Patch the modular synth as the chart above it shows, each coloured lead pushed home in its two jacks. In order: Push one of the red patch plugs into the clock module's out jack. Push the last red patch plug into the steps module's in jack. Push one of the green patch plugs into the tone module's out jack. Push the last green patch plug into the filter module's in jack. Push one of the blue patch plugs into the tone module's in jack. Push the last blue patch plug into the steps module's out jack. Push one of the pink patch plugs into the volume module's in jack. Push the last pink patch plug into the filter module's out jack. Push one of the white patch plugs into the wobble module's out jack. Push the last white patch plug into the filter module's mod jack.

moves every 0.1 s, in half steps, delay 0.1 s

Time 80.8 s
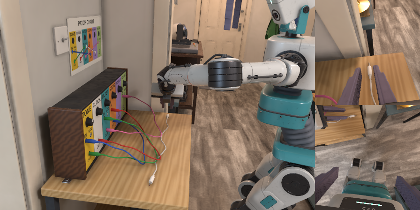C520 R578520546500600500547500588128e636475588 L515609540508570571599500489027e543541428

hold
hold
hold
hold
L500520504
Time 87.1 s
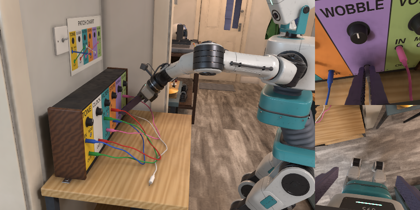C520 R578520546500600500547500588128e636475588 L465608515429570509512500599010e537534443

hold
hold
hold
L500500500
hold
L508490497500498500500
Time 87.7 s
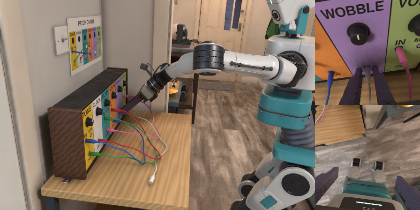C520 R578520546500600500547500588128e636475588 L465608515429569509512500599023e537534443

L520472496500496500500
L532452482500484500500
L541440455500466500500e509470493
L548444426500454500500e513470486
L555462399500448498500e515482476
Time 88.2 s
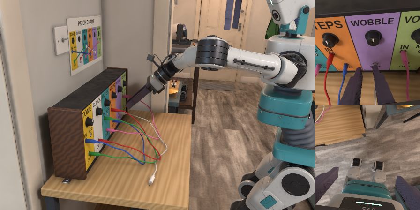C520 R578520546500600500547500588128e636475588 L474595505428569493490500599023e540529439

L555482385500444498500e515494472
L554496379498442500500e514502468
L552506377498442500504e514510468
L548512378498442500500e514514468
L546520376500442498500e518518464
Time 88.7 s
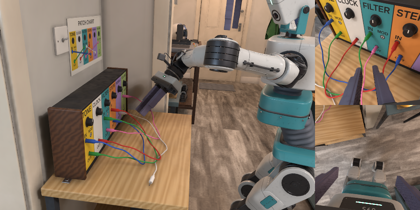C520 R578520546500600500547500588128e636475588 L488594473442569457441499580023e544530430

L544524376500444498500e522522461
L540528379498444500500e522526461
L534530381498444500500e524526461
L529536384498446498500e522524467
L521540387500448498500e521524471
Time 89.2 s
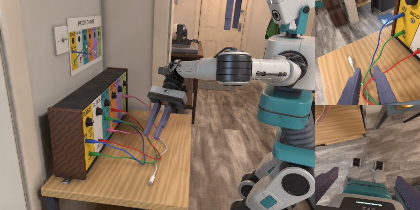C520 R578520546500600500547500588128e636475588 L499602439472570434408500539027e551537419

L513536402500454500500e516518480
L508530427498466500500
L501518456498480500500
L500506482500492500500
hold
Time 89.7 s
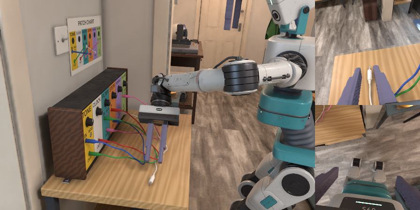C520 R578520546500600500547500588128e636476588 L500609422492569428401501512027e553540416

hold
L498500502
L498512498500504500500
L497530492500512500500
L496544486500516500500
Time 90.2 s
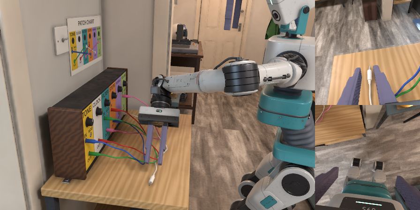C520 R578520546500600500547500588128e636475588 L500611421490570429401501514027e554540415

L496550484500514502500
L497542490500510502500
L497530494e500512498
L498516498e500512498
L500506498
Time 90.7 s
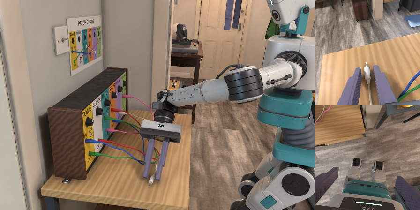C520 R578520546500600500547500588128e636475588 L499622418483569430403500523027e556545413

hold
hold
L500502500500500500473
hold
hold
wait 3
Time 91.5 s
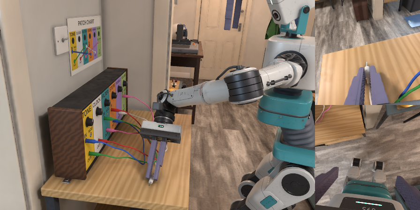C520 R578520546500600500547500588128e636475588 L499622418483569430403500523011e555545413

hold
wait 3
L498478500502506500500
L498448502502516500500
L494418515500534500500
L488398532498550500500
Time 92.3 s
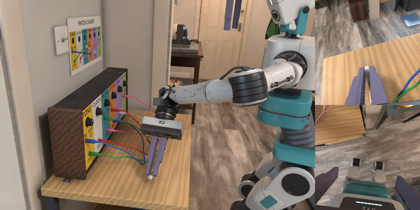C520 R578520546500600500547500588128e636475588 L499616419479570432404500529010e559545410

L482398550498556500500
L474408569498558500500
L466422587498558500500
L461438599500558500500
L456454606500558500500
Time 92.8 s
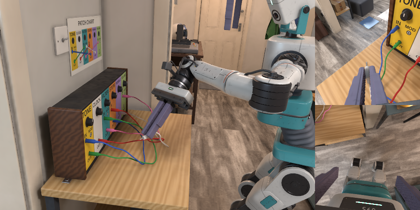C520 R578520546500600500547500588128e636475588 L492589438444569454436500577010e567545404

L452468608500558500500
L446482609502558500500
L442494607502558500500
L436506594502556500500e484486516
L437516578500550502500e487484512
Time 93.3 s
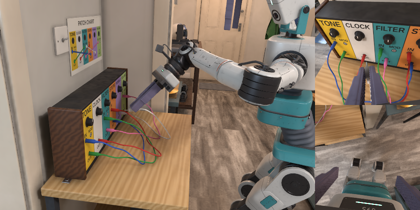C520 R578520546500600500547500588128e636475588 L477583467429570490487501599010e561541409

L447516550502538502500e491496507
L462516523502524500500e496504502
L479512507500512500500
hold
hold
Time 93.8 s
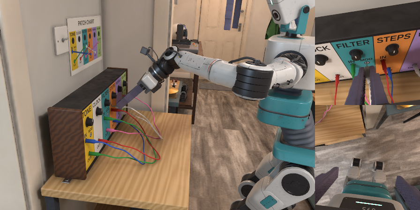C520 R578520546500600500547500588128e636475588 L467586477429570509513501599010e559540410

hold
hold
hold
L494524499
L488546499
L488540501
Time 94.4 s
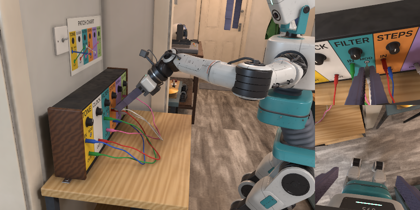C520 R578520546500600500547500588128e636475588 L466590477429570509512501599010e559541410

L492524501
L494510501
L494502501
L490500501
L486500502
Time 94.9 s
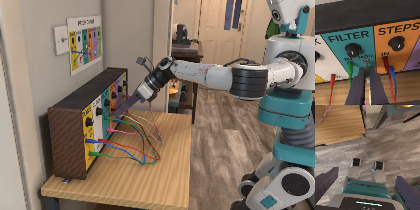C520 R578520546500600500547500588128e636475588 L463595477429570509513500599010e557541412

L484498502
L478498503
L478498503
L480498502
L478498503
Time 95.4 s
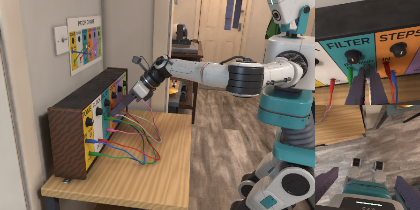C520 R578520546500600500547500588128e636475588 L460594478430571509513500599010e555540414

L478496503
L480496502
hold
L488498501
L496500500
